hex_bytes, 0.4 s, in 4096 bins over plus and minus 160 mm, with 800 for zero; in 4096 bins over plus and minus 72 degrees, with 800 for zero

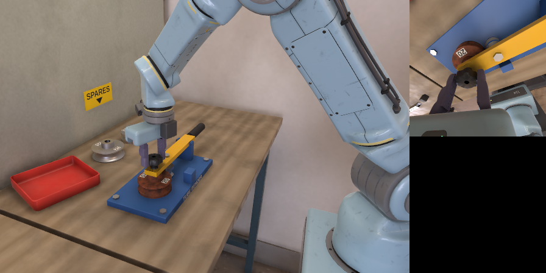R -92 346 634, 0 100 -1, 67 1 75, 37. Base. Camera 446, 2 42 91, 100 -4 0

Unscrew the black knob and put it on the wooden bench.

84D7E37FF7FB7FB5A9FFF800800800
